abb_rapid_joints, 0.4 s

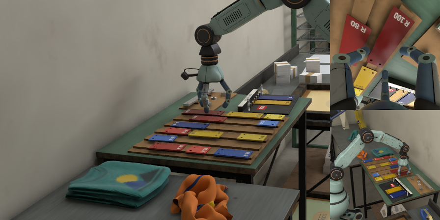R joints 5 26 82 1 60 83, 543 -44 38, 0 0 -100, 4 -100 0, 77, tips 0 -47 147, 40 23 146, -40 24 146. Torso joints 130. Base. Camera -177 1688 559, 45 -85 -27, -89 -45 -7
MoveAbsJ [4.7,26.1,81.7,1.2,60.2,82.7], vmax, fine, tool0;
g_MoveTo 77.1;
Set_thumb [0.0,-47.1,146.7];
Set_index [39.9,23.0,146.2];
Set_middle [-40.0,23.6,146.3];
Set_torso [129.9];
Set_base [0.0,0.0,0.0];

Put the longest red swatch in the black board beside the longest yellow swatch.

MoveAbsJ [4.6,27.2,82.8,1.2,57.9,82.7], vmax, fine, tool0;
g_MoveTo 78.0;
Set_thumb [0.0,-47.6,146.3];
Set_index [39.4,22.7,146.3];
Set_middle [-39.5,23.3,146.4];
Set_base [-0.1,-0.2,0.0];
